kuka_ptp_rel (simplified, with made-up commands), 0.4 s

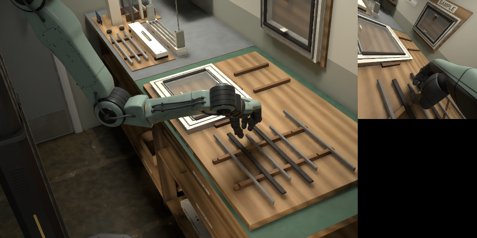R joints 36 17 88 40 -87 -64, 593 -194 104, 10 6 -99, 84 53 12, 23, tips 19 35 148, 31 78 150, 8 78 150, -13 48 79. Torso joints 779. Base. Camera 39 -1225 979, 25 78 -57, 92 -37 -10

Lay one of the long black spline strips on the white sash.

PTP_REL {A1 4.15, A2 -1.35, A3 1.25, A4 -3.84, A5 7.43, A6 9.54}
